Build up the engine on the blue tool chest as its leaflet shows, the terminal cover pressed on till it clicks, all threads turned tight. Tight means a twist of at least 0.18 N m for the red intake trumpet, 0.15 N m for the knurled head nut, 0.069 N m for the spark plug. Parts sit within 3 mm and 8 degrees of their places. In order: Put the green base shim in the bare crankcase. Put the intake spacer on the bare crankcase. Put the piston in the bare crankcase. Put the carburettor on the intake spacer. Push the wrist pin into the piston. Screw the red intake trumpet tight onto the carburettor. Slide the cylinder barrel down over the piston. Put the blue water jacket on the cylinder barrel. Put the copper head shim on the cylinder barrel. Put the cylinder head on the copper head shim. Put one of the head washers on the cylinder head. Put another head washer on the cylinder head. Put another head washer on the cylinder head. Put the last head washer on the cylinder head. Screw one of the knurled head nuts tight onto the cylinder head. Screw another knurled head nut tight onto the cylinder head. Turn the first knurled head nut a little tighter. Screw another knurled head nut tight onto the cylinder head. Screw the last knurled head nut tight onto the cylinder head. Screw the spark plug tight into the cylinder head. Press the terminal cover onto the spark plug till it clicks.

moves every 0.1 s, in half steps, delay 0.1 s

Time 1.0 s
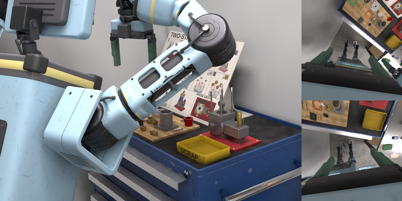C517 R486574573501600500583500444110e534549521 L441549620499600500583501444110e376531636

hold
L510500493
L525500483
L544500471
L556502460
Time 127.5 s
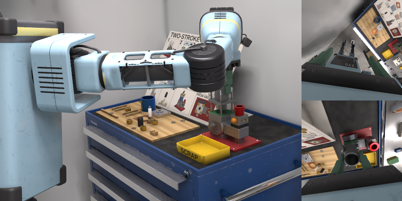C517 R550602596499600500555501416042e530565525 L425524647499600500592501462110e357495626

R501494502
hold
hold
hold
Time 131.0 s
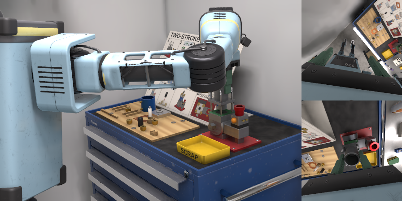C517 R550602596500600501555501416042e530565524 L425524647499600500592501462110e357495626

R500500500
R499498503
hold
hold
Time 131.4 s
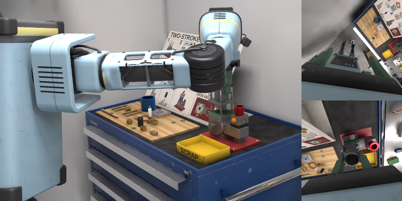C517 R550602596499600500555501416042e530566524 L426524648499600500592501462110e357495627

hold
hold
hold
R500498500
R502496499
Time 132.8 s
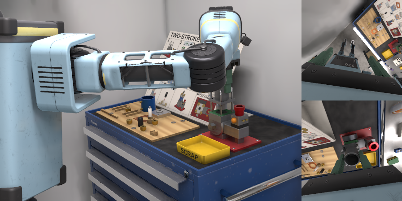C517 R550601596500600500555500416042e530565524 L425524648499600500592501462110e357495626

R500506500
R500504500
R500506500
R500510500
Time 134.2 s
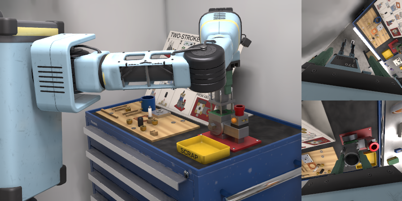C517 R550602596500600500555500416042e530566524 L425524648499600500592501462110e357495627

R497496504
hold
hold
hold
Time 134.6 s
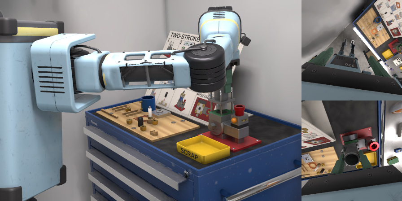C517 R550601596500600500555500416042e530565525 L425524647499600500592501462110e357495626

hold
R500498500
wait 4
R502500499
hold
R502500499
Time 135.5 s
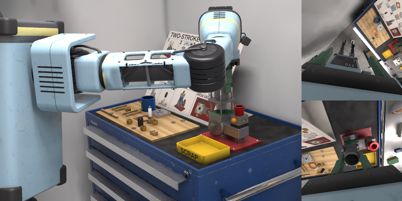C517 R550601596500600500555500416042e530565525 L425524648499600500592501462110e357495626

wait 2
R502500499
hold
R502502499
hold
R502504499
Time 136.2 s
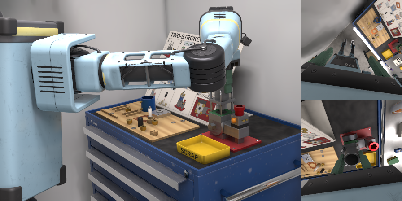C517 R550601596500600501555501416042e530565524 L425524648499600500592501462110e357495626

hold
hold
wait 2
R502504499
R501506497
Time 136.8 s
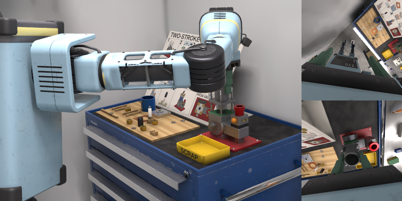C517 R550602596500600501555501416042e530566524 L425524648499600500592501462110e357495627

R501508497
R500508500
R500508500
R500506500
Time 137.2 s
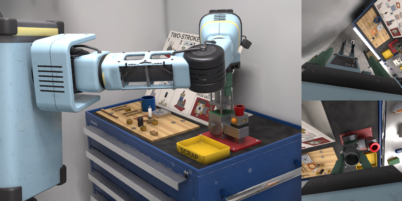C517 R550604596500600501555501416042e530566524 L425524648499600500592501462110e357495627

R500504500
hold
hold
hold
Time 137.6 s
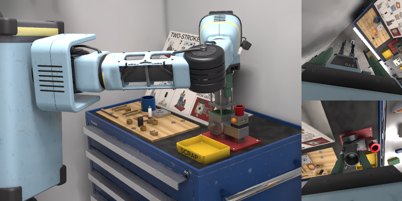C517 R550604596500600500555500416042e530566524 L425524648499600500592501462110e357495627

R500512500
R498522501
R498522501
R500516500
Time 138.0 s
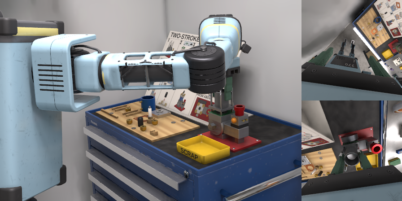C517 R550607596500600500555500416042e530566523 L426524648499600500592501462110e357495627

R500512500
R499508498
R500504500
hold
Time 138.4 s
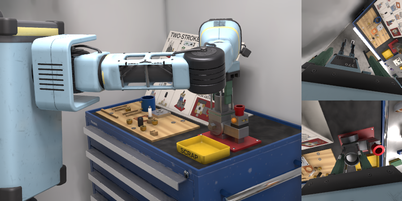C517 R550610596500600500555500416042e529566523 L425524648499600500592501462110e357495627

hold
R500502500500500500510
R500502500500500500508
hold
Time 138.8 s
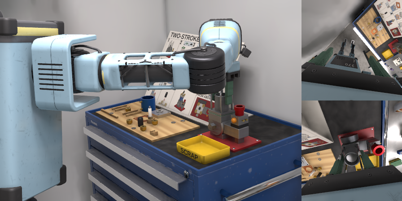C517 R550610596500600500555500416053e529567523 L425524648499600500592501462110e357495627

hold
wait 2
R500480500
R500458500
R497436504
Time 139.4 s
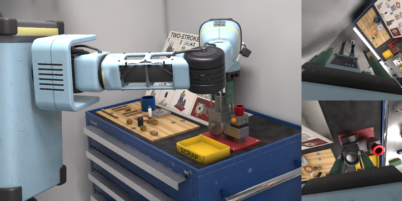C517 R550609596500600500555500416050e529566523 L426524648499600500592501462110e357495627

R493424508
R481436525
R468460543500500500503
R454488564
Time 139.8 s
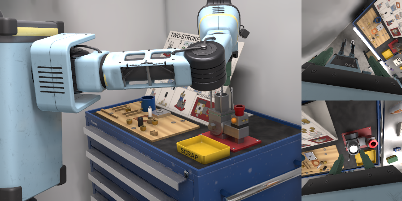C517 R548594598500600500555500416050e530565528 L425524647499600500592501462110e357495626

R442508576
R438520581e505498567
R440522580e502496566
R440524580
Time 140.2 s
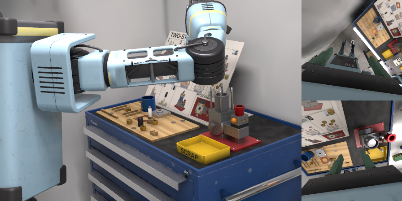C517 R537595614500600500555500416053e532565541 L426524648499600500592501462110e357495627

R439530578500500500504
R441532579
R441532579
R439532578
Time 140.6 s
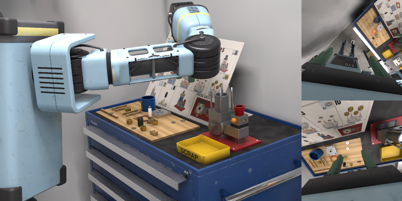C517 R523601631500600500555500416057e531565557 L425524647499600500592501462110e357495626

R441532577
R441532577
R441530579502500499504
R441532579
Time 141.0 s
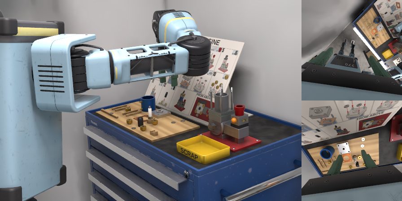C517 R510607648500600500555500416057e526568575 L425524648499600500592501462110e357495627

R441532577
R448528569
R456522558
R469518540
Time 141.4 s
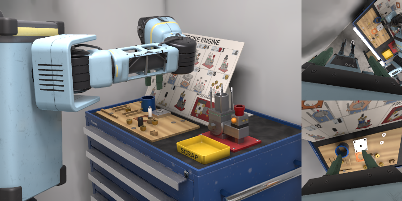C517 R498614665501600500555500416061e517571591 L425524648499600500592501462110e357495627

R480516523
R490518512
R497520504
hold
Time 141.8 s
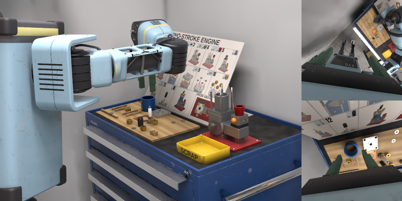C517 R493618671501600500555500416061e513572597 L425524648499600500592501462110e357495627

R500504500
hold
hold
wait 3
R503516501
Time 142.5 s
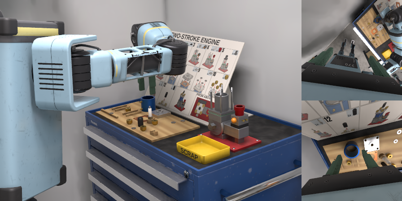C517 R493620671501600501555500416061e513573597 L425524648499600500592501462110e357495627

R504534503
R503544501
R501540502
R501528502
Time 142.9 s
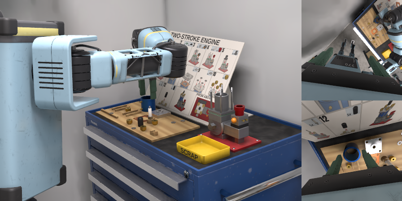C517 R493626671501600500555500416061e512576597 L425524648499600500592501462110e357495627

R500518500
hold
hold
R500500500501500502480
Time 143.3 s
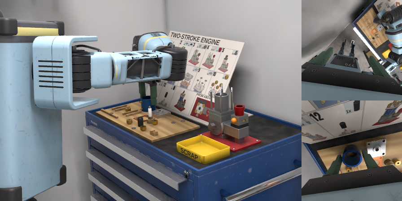C517 R493630671501600500555500416061e512578597 L425524648499600500592501462110e357495627

hold
hold
hold
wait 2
R500480500
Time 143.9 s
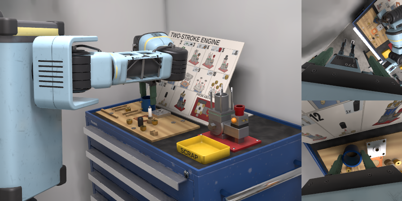C517 R493630671500600501555501416053e512578597 L425524648499600500592501462110e357495627

R501460497
R509442491
R517440476
R534444456e533468459
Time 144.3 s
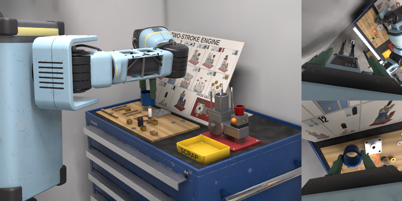C517 R494623671500600501555501416053e513575596 L425524648499600500592501462110e357495627

R548454435
R556458425
R558458424
R558458424
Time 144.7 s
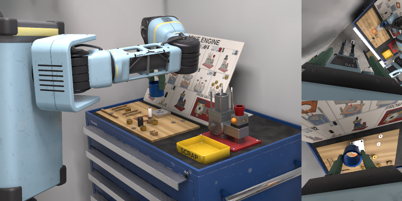C517 R503612658500600501555501416053e522569584 L426524648499600500592501462110e357495627

R556458425
R558456424
R558456424
R557458422
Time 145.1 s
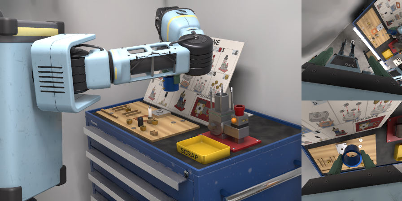C517 R516603641500600501555501416053e529566567 L425524648499600500592501462110e357495627

R558458424
R558458424
R558460424
R558462424
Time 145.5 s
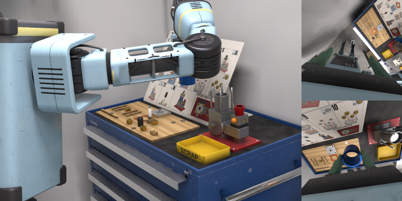C517 R529594624500600501555501416053e532564551 L425524648499600500592501462110e357495627

R559466421
R559472421
R556478425
R545484439
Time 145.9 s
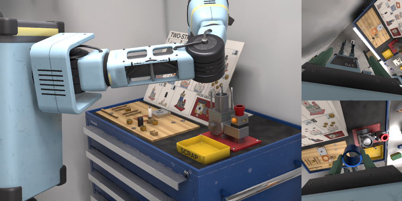C517 R541586607500600501555501416053e532563537 L425524648499600500592501462110e357495627

R534490456
R522502473
R514514484
R507522492
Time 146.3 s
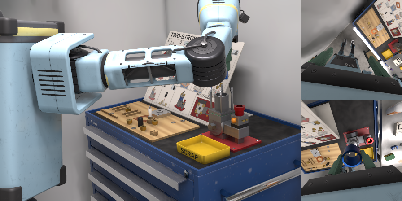C517 R549585597500600501555501416053e531563530 L425524647499600500592501462110e357495627

R501522497
R499514498
hold
hold
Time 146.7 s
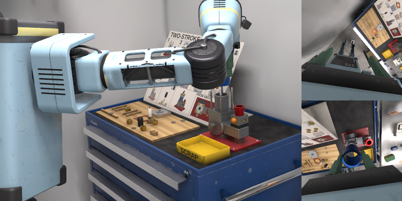C517 R550589596500600501555501416053e530564528 L426524648499600500592501462110e357495627

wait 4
R499502503
R500506504
R501508502
R501508502
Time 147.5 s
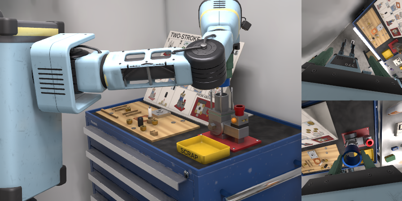C517 R550590596500600501555501416053e530564528 L425524648499600500592501462110e357495627

R500508500
R500508500
R500508500
R500506500
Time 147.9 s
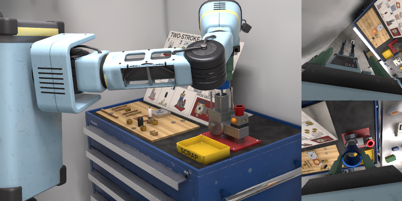C517 R550592596500600501555501416053e530565527 L425524648499600500592501462110e357495627

R500508500
R500508500
R499510498
R499510498
